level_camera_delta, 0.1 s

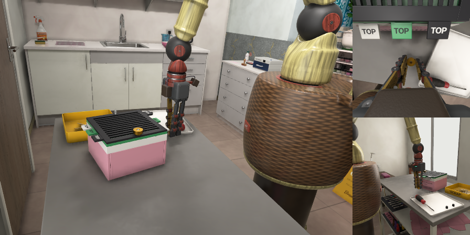R 13 372 813, -1 100 0, -59 0 80, 25. Camera 434, 3 37 93, 100 -7 0

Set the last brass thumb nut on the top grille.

R500447500500459500498
